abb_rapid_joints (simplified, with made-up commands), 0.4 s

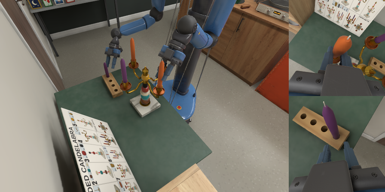R joints 16 -2 86 34 -56 -56, 533 -242 823, 60 30 -74, 45 -89 0, 34. L joints 1 4 124 -4 -87 5, 562 241 1068, 66 8 -74, 12 -99 0, 20. Torso joints 761. Base. Camera 950 536 1519, -45 -46 -77, -72 69 0
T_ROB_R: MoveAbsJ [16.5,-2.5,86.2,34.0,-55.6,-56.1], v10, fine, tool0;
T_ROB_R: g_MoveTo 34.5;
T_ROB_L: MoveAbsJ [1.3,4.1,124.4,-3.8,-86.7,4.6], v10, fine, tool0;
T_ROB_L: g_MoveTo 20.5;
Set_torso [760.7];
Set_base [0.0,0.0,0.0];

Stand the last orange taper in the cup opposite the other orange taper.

T_ROB_L: MoveAbsJ [1.2,3.2,123.4,-3.8,-84.8,4.8], v30, fine, tool0;
T_ROB_L: g_MoveTo 12.7;
